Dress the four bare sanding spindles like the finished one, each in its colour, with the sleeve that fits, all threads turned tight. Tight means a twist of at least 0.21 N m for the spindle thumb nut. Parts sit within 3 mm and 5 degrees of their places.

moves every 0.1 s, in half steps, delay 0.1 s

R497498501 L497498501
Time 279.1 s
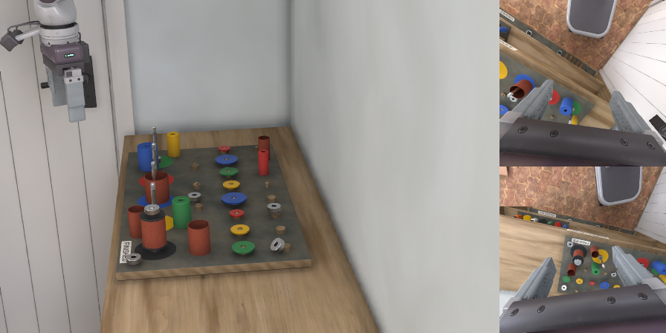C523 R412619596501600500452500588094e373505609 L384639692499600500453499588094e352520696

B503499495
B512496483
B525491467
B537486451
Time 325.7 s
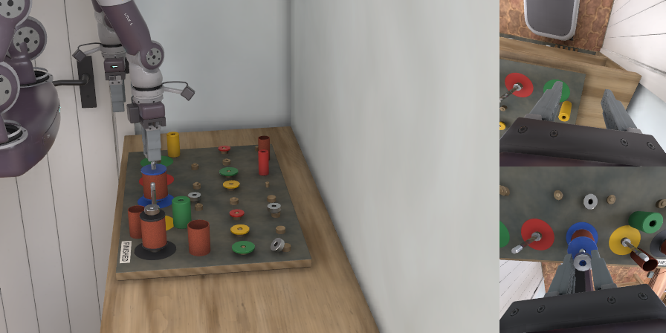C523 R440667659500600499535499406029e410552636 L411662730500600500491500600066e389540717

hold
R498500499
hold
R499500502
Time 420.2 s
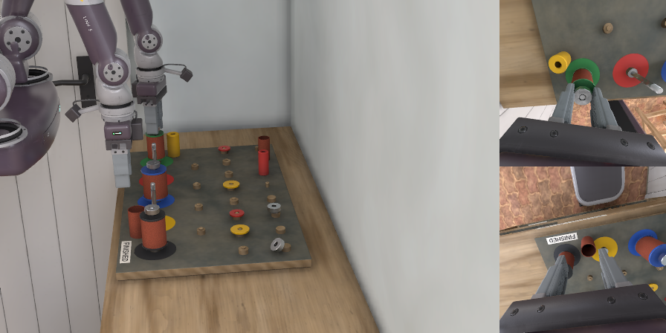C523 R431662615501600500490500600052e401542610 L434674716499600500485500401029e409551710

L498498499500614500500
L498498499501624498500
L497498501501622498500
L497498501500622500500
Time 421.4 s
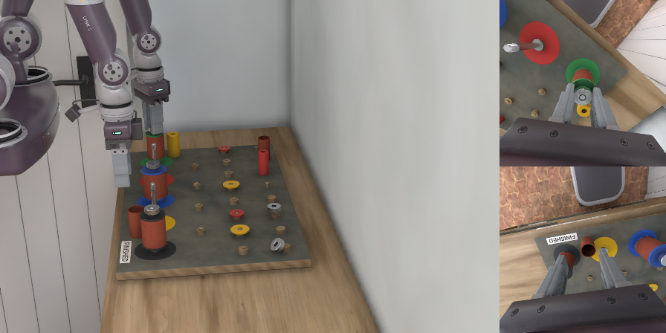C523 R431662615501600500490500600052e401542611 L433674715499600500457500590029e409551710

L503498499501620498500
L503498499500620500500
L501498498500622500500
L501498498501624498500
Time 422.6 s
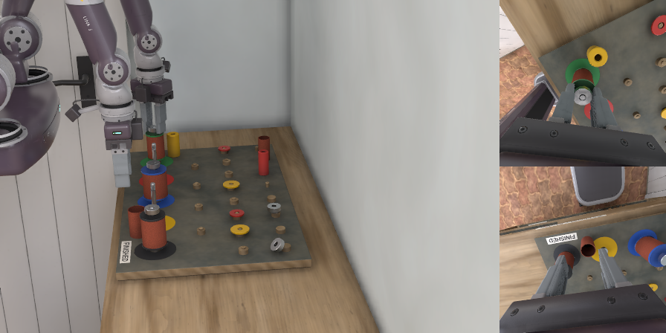C523 R431662616501600500490500600052e401542610 L434674716499600500582501442029e409551710

L498498496500574500500
hold
hold
L498498496500500500500
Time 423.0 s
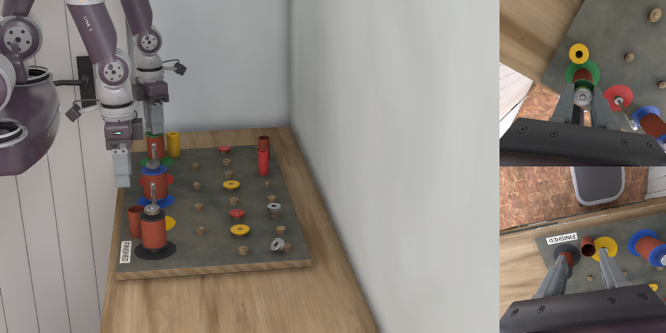C523 R431662615501600500490500600052e401542610 L434674716499600500549500413029e409551710

L498498496500492500510
L498498496500454500500
L498498496500412500500
L498498496500390500500
L498498496500386500500
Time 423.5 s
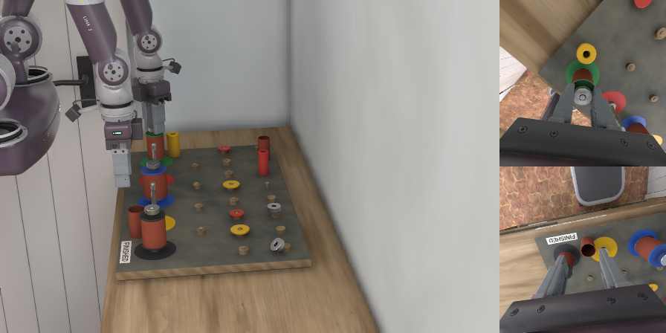C523 R431662616501600500490500600052e401542610 L434674716499600500573500432029e409551710

L499498497500384500500
L498498499498386499500
L497498501498386499500
L497498501500386500500
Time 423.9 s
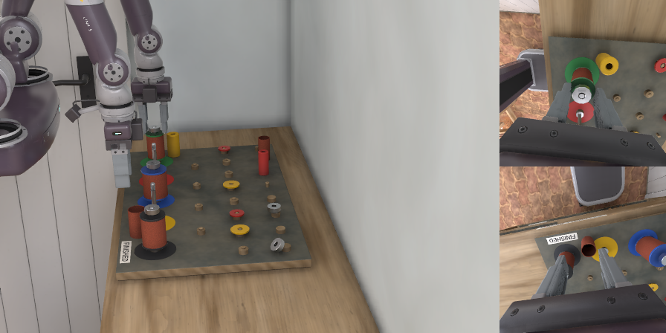C523 R431662615501600500490500600052e401542610 L434674715499600500600501507039e409551710

L498498499500388500500
L498498499500386500500
L498500499500388500500
L498500499500386500500
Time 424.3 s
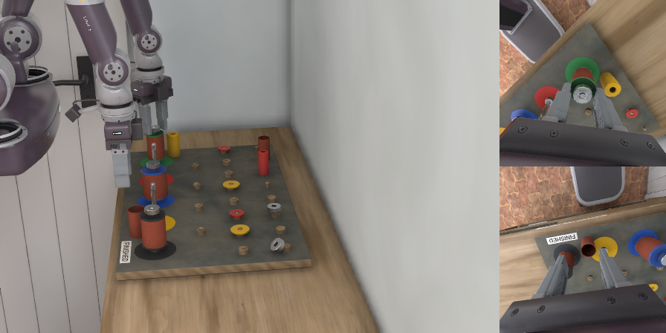C523 R431662615501600500490500600052e401542610 L434674715500600500571500571039e409551710

L498498499498386499500
L497498501498386499500
L497498501500388500500
L498498499500386500500
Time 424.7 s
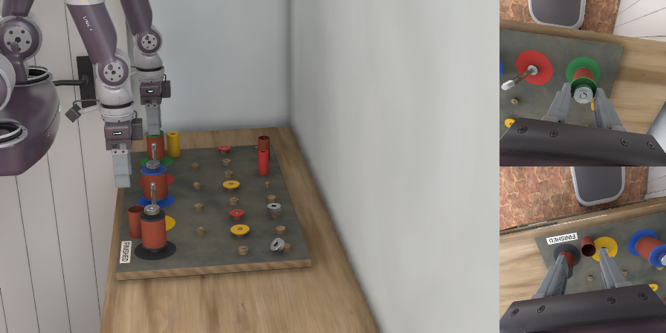C523 R431662615501600500490500600052e401542610 L434674716500600500487500599039e409551710

L498498499500388500500
L498498499498386499500
L498498499498386499500
L498498499500386500500
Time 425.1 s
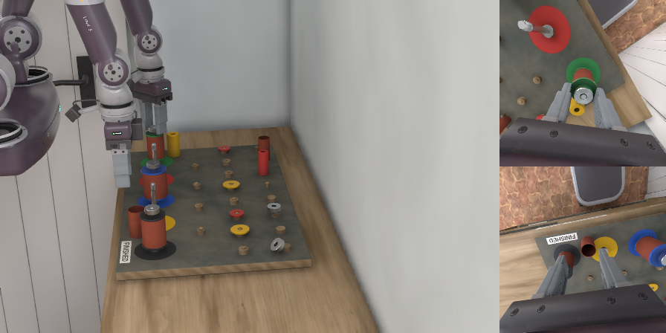C523 R431662615501600500490500600052e401542610 L434674715499600500419499558039e409551710

L497500501500388500500
L498500499501388498500
L498498499500386500500
L498498499500388500500
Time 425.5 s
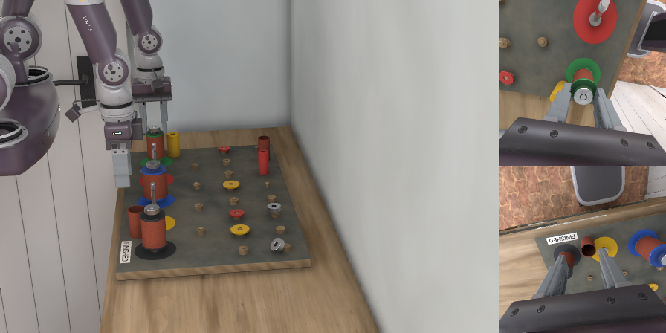C523 R431662615501600500490500600052e401542610 L434674716499600500402499480039e409552710

L497498501498388499500
L497498501499386497500
L498498499500386500500
L498498499500404500481
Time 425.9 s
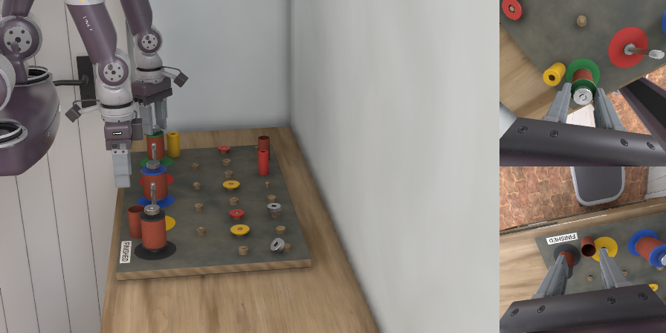C523 R431662615501600500490500600052e401542610 L434674716500600500448500415039e409551710

L498498499500480500500
L498498499500566500500
L498498499500610500500
L498498499500620500500
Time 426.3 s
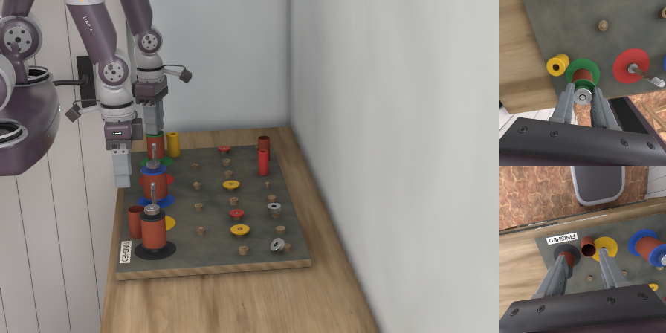C523 R431662615501600500490500600052e401542610 L434674715499600500463499407029e409551710

L497498501501620498500
L497498501501620498500
L497498501503620499500
L499498502503622499500
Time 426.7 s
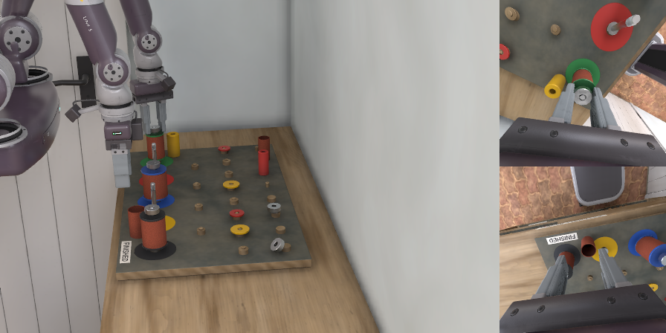C523 R431662615501600500490500600052e401542610 L434674715500600499405499467029e409551710

L499498502500620500500
L500498500500620500500
L500498500500620500500
L502498501503620499500
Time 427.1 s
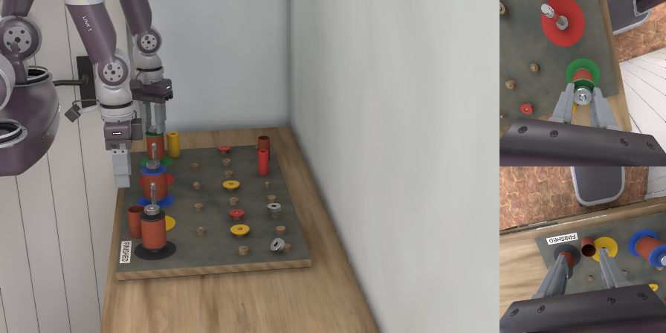C523 R431662615501600500490500600052e401542610 L433674715499600500414500552029e409552710

L502498501503620499500
L502498501500616500500
L503498499500590500500
L503498499501562498500
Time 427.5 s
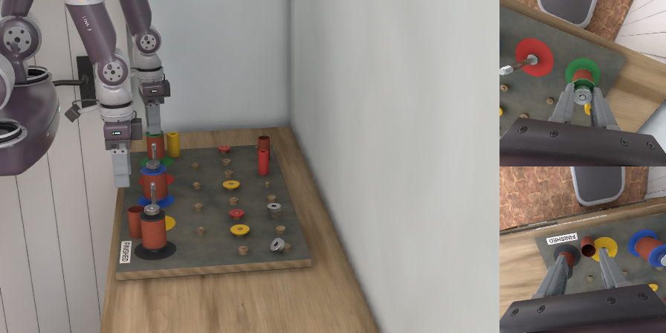C523 R431662615501600500490500600052e401542610 L433674716499600500484500599029e409552710

L503498499501550498500
L503498499501546498500
L501498498501544498500
L501498498501546498500
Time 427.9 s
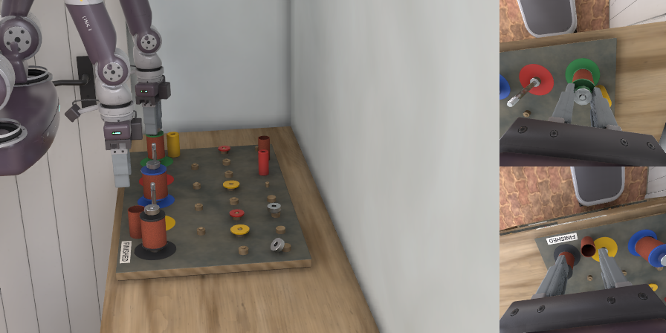C523 R431662615501600500490500600052e401542610 L433674716499600500524501597029e409552710

L501498498500548500500
L499498497500546500500
L498498499500546500500
L498498499500546500500
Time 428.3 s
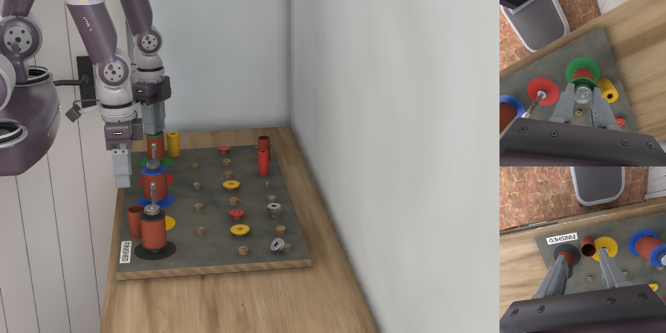C523 R431662615501600500490500600052e401542610 L434674715499600500554500584029e409552710

L497498501500548500500
L497498501500546500500
L498498499500482500500
hold
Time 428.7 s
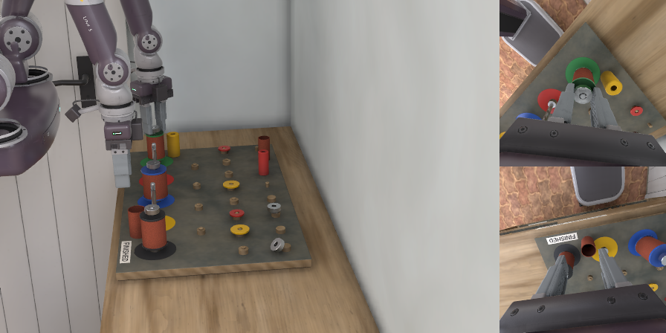C523 R431662615501600500490500600052e401542610 L434674715499600499578501562029e409552710

hold
hold
hold
L497500501500508500500
L497500501501514498500
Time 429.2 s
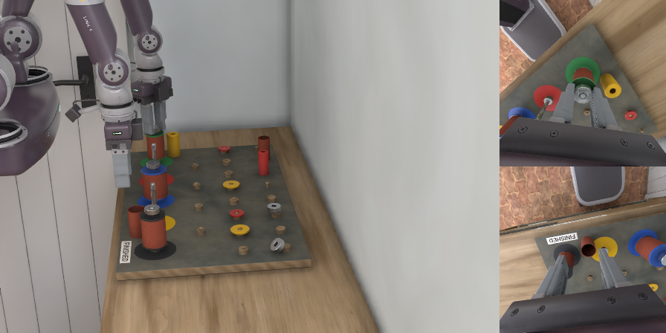C523 R431662615501600500490500600052e401542610 L434674715499600500568501574028e409552710

L497500501501512498500
hold
hold
L499500502502504501510
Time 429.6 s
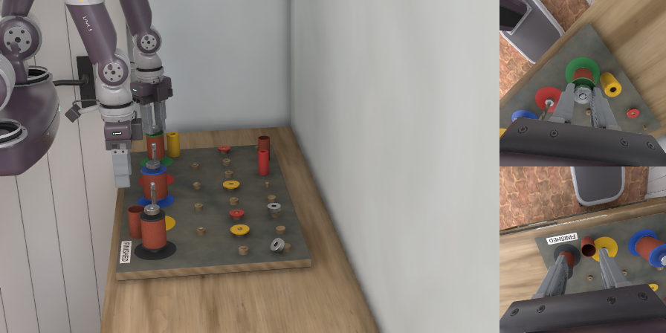C523 R431662615501600500490500600052e401542610 L434674715500600500572500570029e409551710

hold
L497498501500502500500
L498498499
L498494499
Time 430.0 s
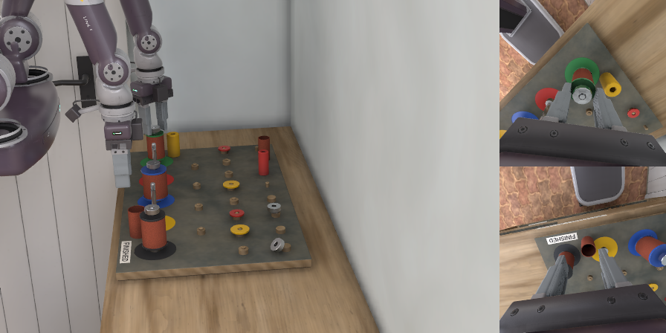C523 R431662615501600500490500600052e401542610 L434674716500600500572500569039e409552710

L500476500500498500500
L510456503500494500507
L543462514500478500500
L578480525500462500500
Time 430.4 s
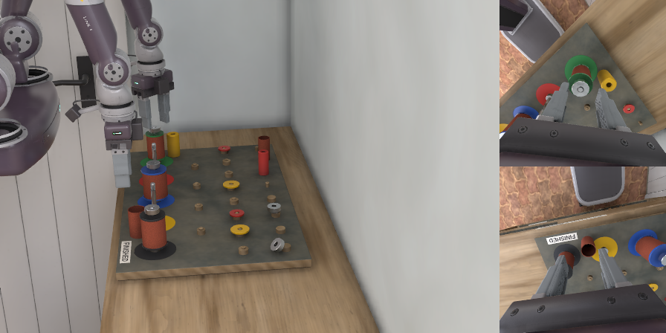C523 R431662615501600500490500600052e401542610 L436669716500600500570500571046e406549710

L599494532500452500500
L604500533500450500500
L602506532501450498500
L596516530501452498500
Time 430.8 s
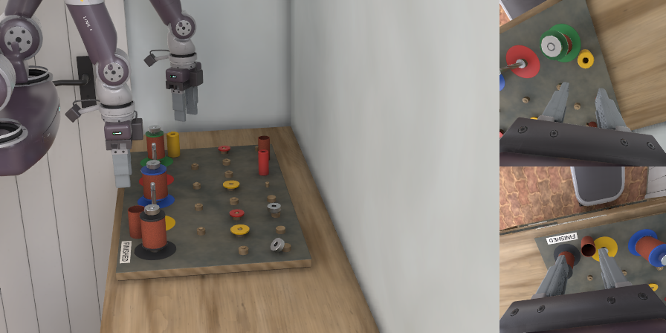C523 R431662615501600500490500600052e401541610 L456668722499600500542501591046e414553712

L587536530501452498500
L574558524499452497500
L553570517500456496500
L529572510502462497500
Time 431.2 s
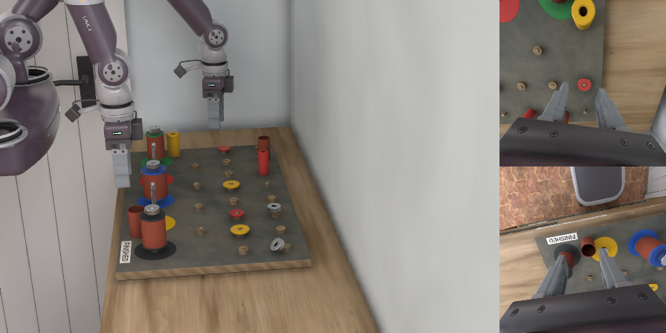C523 R431662615501600500490500600052e401541610 L472675727498600500513500599046e426567716

L511558504501472498500
L503538499501482498500
L500518500
hold
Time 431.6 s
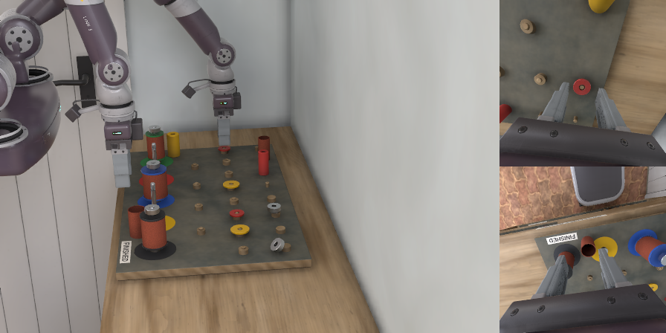C523 R431662615501600500490500600052e401541610 L476688729499600500491500600046e431578717

hold
hold
L498508499
L499520497498500499500
L499522497
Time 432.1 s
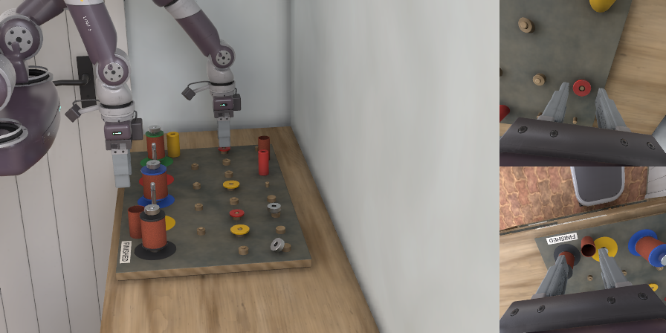C523 R431662615501600500490500600052e401541610 L476689729499600500491499600046e432579717

L498514499
L498506499
L497504498
hold
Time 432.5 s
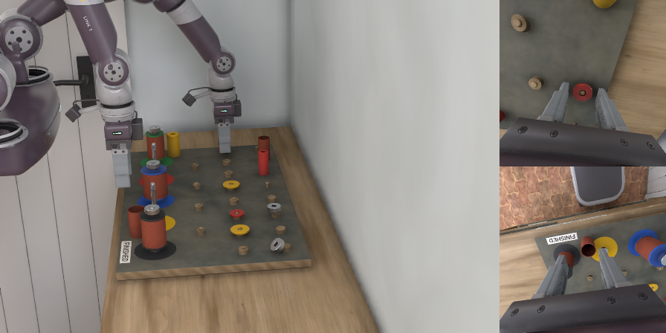C523 R431662615501600500490500600052e401541610 L476693729499600500491500600046e432582718

L497500501
L497498501500500500480
L498498499
hold
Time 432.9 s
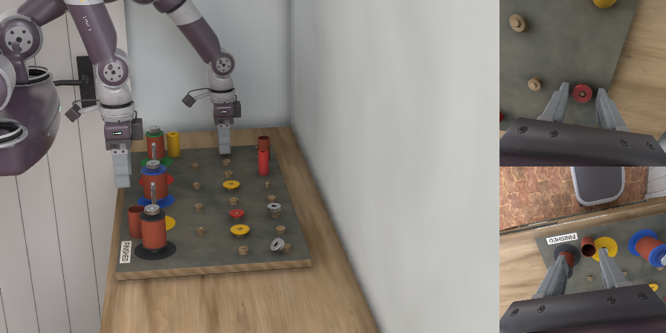C523 R431662615501600500490500600052e401541610 L476693729499600500491500600035e433582718

hold
L498494499
L497474498
L493450496
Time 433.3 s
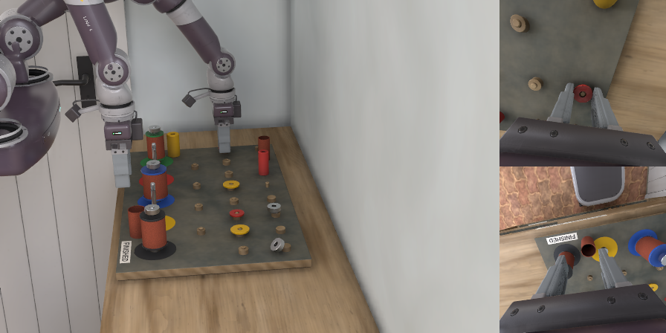C523 R431662615501600500490500600052e401541610 L476693729499600500491500600031e432582718

L485426486
L472414472
L456420456
L442436441
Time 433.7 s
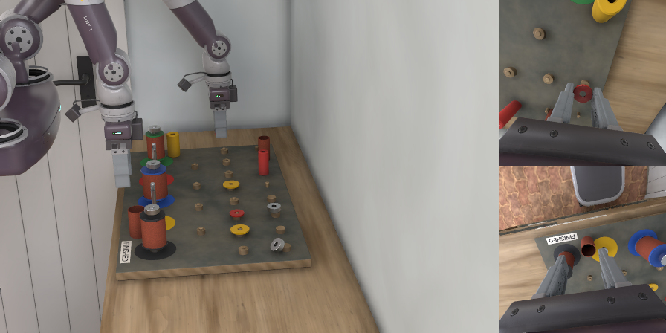C523 R431662615501600500490500600052e401541610 L473680726500600500491500600031e428570715

L434458431
L429476426
L427488423
L427494423
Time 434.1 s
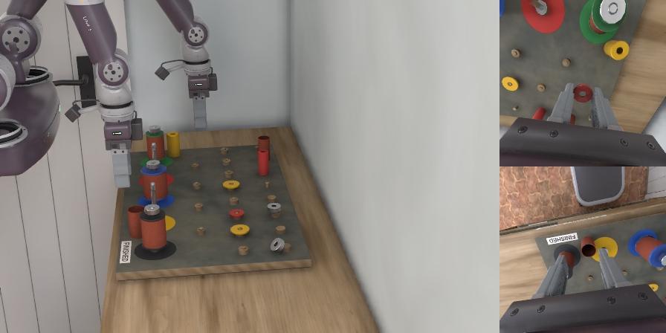C523 R431662615501600500490500600052e401541610 L461670713500600500491500600031e418557707

L424498423
L426500424
L432500430
L442500441
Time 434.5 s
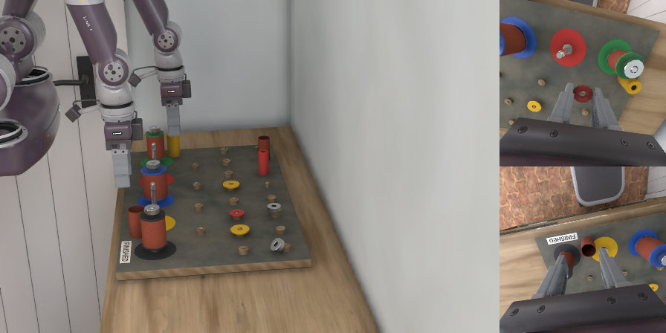C523 R431662615501600500490500600052e401542610 L446669697500600501491499600031e411551698

L456500456
L470500471
L485500486
hold
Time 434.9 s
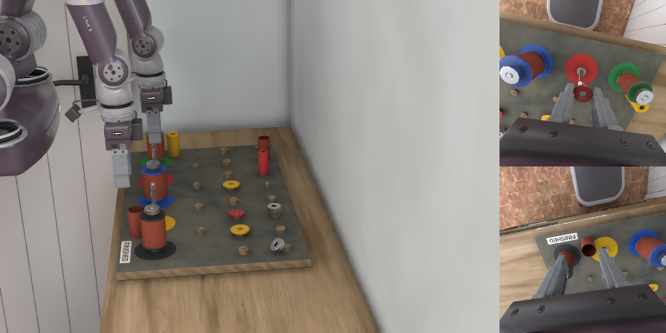C523 R431662615501600500490500600052e401542610 L437669688500600500491499600031e407549693

hold
hold
hold
L498502499
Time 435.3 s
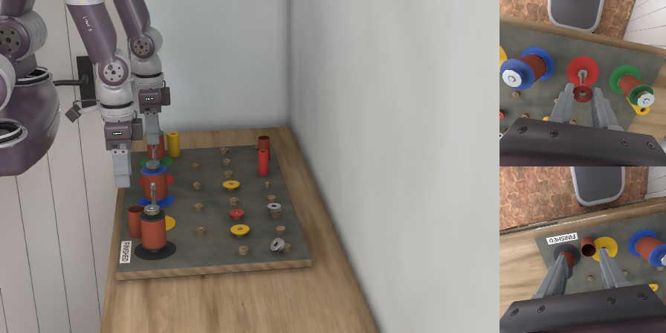C523 R431662615501600500490500600052e401542610 L436670687499600500491500600031e407549692

L498508499
L498510499
L500510500
L499510502
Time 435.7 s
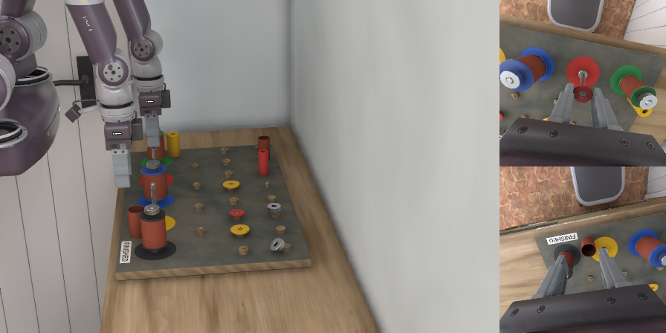C523 R431662615501600500490500600052e401542610 L436671687499600500491500600031e408550692

L497514501
L497532501
L500546500
L500554500
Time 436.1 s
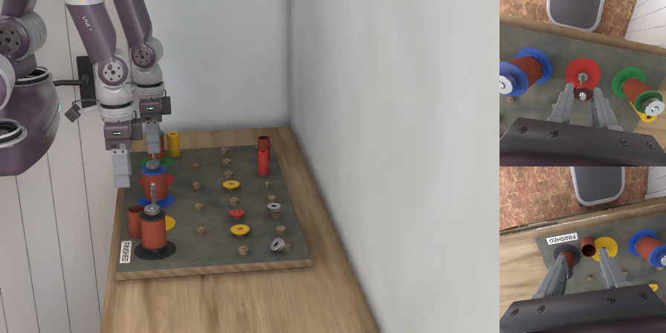C523 R431662615501600500490500600052e401542610 L436675687499600500491500600031e411553692

L500554500
L498554499
L498550499
L497536501
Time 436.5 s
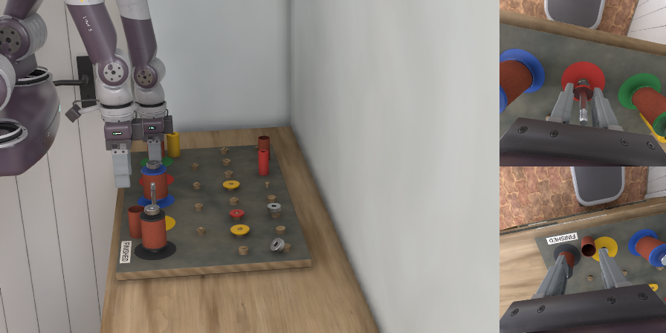C523 R431662615501600500490500600052e401541610 L437688687499600500491500600031e418562690

L498518499
hold
hold
hold
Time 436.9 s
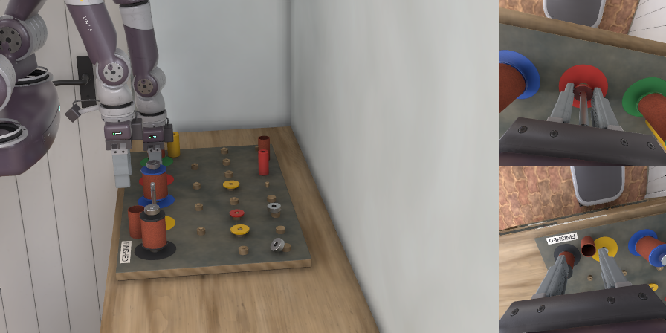C523 R431662615501600500490500600052e401541610 L437692687499600500491500600031e420567690

L497498501500500500510
hold
hold
hold
L500496500
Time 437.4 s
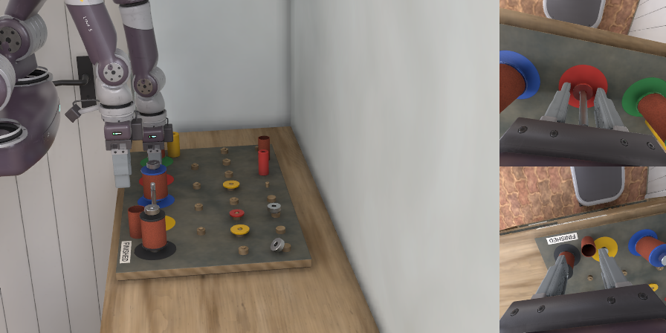C523 R431662615501600500490500600052e401541610 L436692687499600500491500600041e420566690

L503476499
L511452502500500500497
L535438504
L560438507
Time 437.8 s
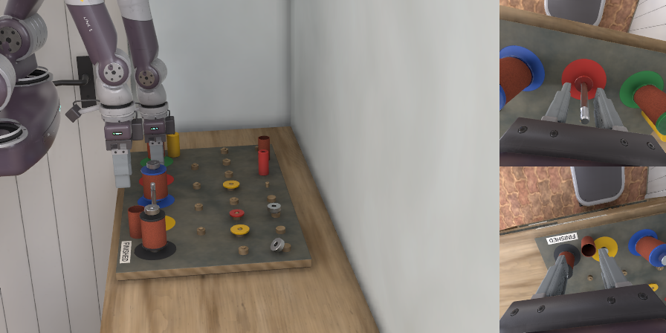C523 R431662615501600500490500600052e401541610 L438686687500600500491500600038e418563690

L586450508500498500500
L598468511
L601482510
L603490509501498498500
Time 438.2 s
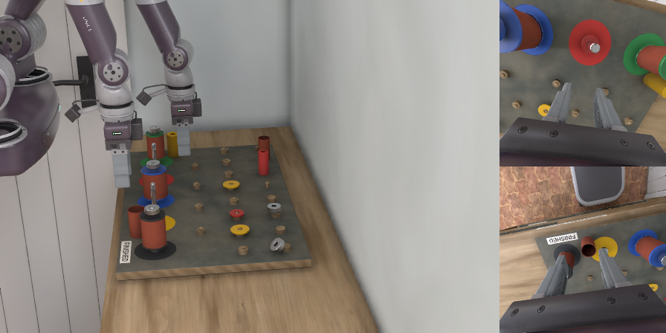C523 R431662615501600500490500600052e401542610 L457677689499600500490500599038e419559693

L602494511502498489500
L605496510501500482500
L607498511504502477500
L607498511502502476500
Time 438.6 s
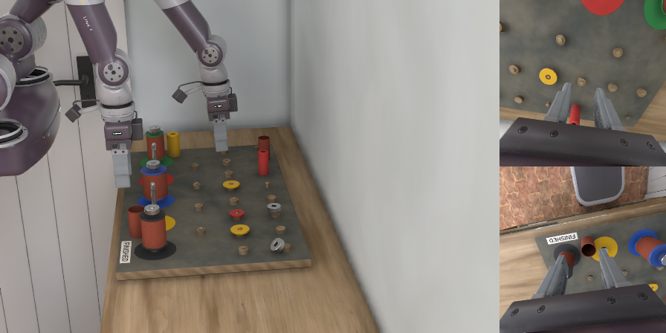C523 R431662615501600500490500600052e401541610 L479676691506600501489500599038e427567694

L596498510501500478500
L583498509502500480500
L560498505503500483500
L538498502503500488500
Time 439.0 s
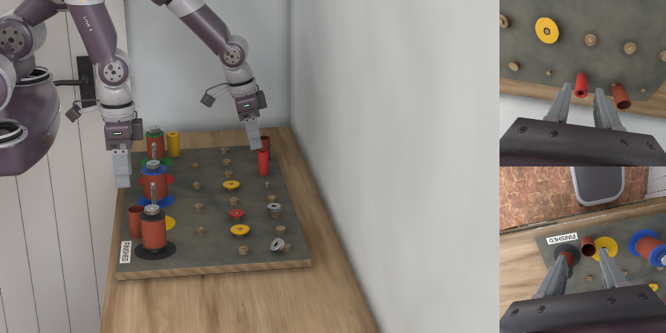C523 R431662615501600500490500600052e401541610 L498676693520598502490500599038e432575695

L518498501
hold
hold
hold
hold
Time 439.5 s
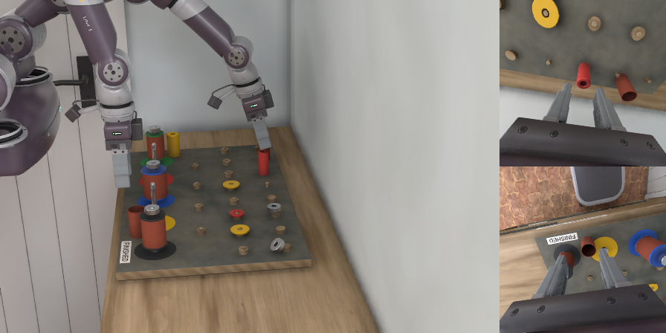C523 R431662615501600500490500600052e401541610 L502676693523597503490499599038e434577695

L498520499
L498540499
L497550501
L497544501498502499500
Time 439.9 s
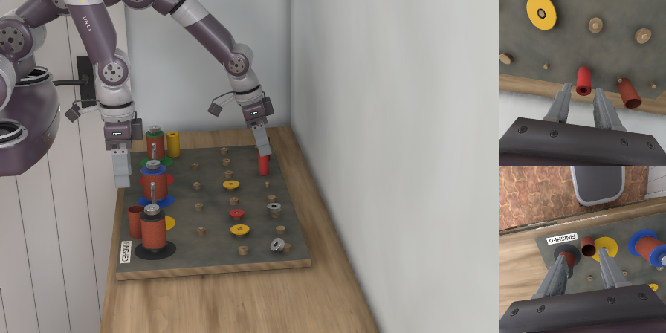C523 R431662615501600500490500600052e401541610 L502682693523597503490499599038e435580695

L497532501
L497520501
hold
hold
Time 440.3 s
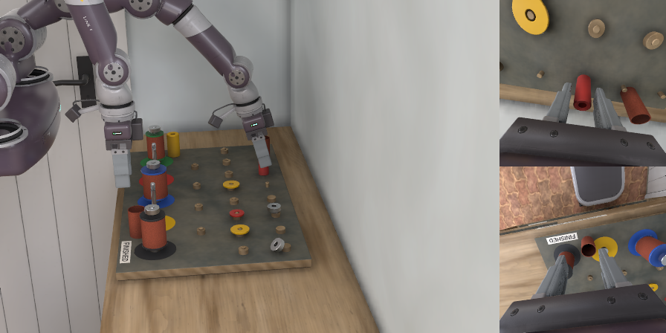C523 R431662615501600500490500600052e401541610 L502688693523597502491500600038e436585695

hold
L498498499500500500481
hold
hold
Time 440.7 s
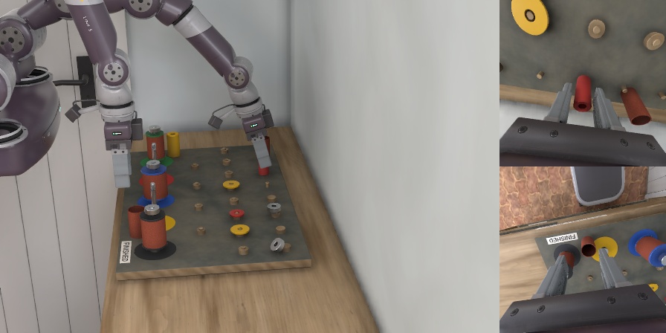C523 R431662615501600500490500600052e401541610 L502688693524597502491500600025e436585695

hold
L497482501
L496456500500502500494
L485428498500506500500
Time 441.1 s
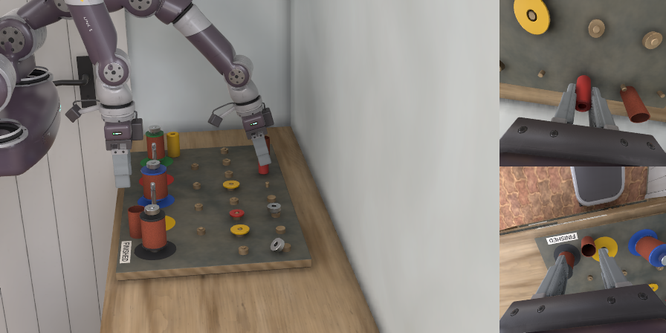C523 R431662615501600500490500600052e401541610 L502687693524597502491500600025e436585695

L467406497500510500500
L443408495500514500500
L419422492502514501500
L401444491501514503500
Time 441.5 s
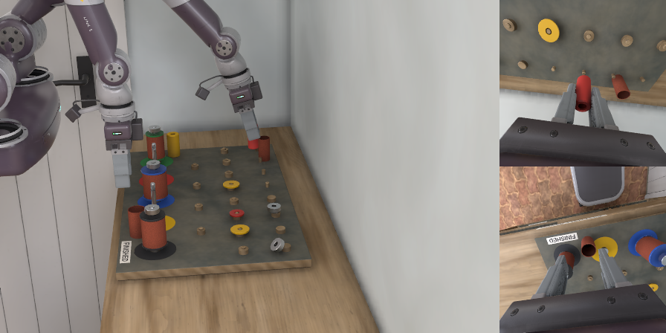C523 R431662615501600500490500600052e401541610 L494669692525597500499500600025e429569696

L389464488501514503500
L384480488499512502500
L382490489499508502500
L381496491501506503500
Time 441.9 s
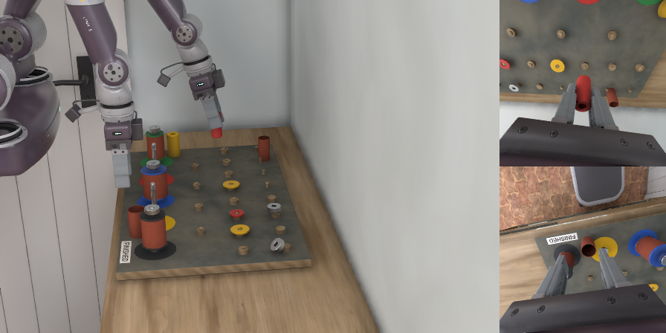C523 R431662615501600500490500600052e401541610 L472662690525597498507500600025e415553695

L382500489501506503500
L386502489499506502500
L393502489499508502500
L412500493
